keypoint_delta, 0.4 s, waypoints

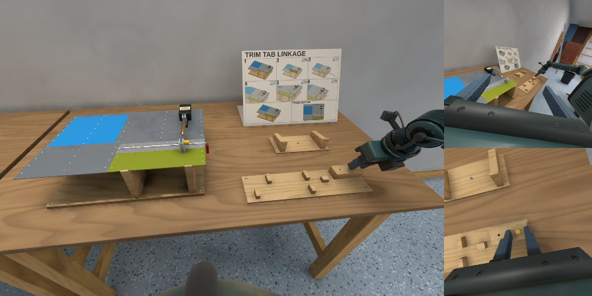R 406 396 394, -4 91 42, 99 -1 11, 25. L -320 131 156, 76 7 64, 64 -1 -76, 110. Base. Head -5 40. Camera 447, 0 64 77, 100 0 0

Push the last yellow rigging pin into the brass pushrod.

R500505502525500503475500497 L500500500 B500500500
